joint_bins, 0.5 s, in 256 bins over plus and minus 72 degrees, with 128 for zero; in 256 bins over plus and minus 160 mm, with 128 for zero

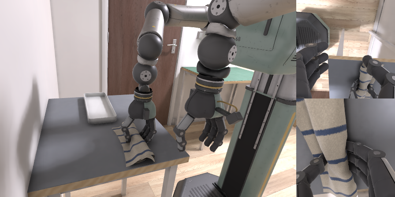R joints 89 3 -113 74 -67 6 -12, 545 10 19, -1 0 -100, -100 9 1, 30, tips 0 -41 145, 23 5 147, 0 7 147, -23 10 146. L joints 108 41 -119 116 -69 5 -17, 469 206 116, 0 0 -100, 100 0 0, 63, tips 0 41 145, 23 -39 147, 0 -40 147, -23 -40 147. Torso joints 718. Base. Camera 754 513 380, -38 -85 -36, -92 38 9

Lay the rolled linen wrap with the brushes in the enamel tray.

133 130 132 134 123 130 131 30 128 128 128 128 128 128 128 128 128 128 128 128 128 128 128 128 128 128 128 129 128 128 128 128 128 128 128 128 128 128 128 128 128 128 128 128
